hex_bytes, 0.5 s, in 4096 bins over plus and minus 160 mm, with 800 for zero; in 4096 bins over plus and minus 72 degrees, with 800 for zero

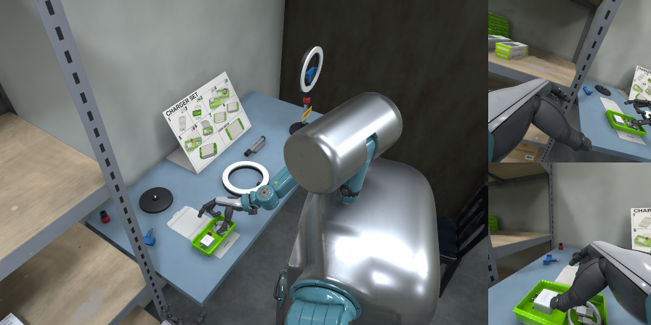R -133 963 761, -60 67 -43, -76 -31 58, 50, tips 15 2 124, 15 91 125, 6 43 74. L -170 911 424, 20 49 85, 98 -1 -22, 59, tips 15 4 124, 16 -97 125, 6 -43 75. Base. Camera 1037, -1 67 74, 100 1 0

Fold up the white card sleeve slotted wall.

8008008008008008009CF8068627FA7FF7B3819800800800800800800800800800BBB802702803801917803800800800800800800
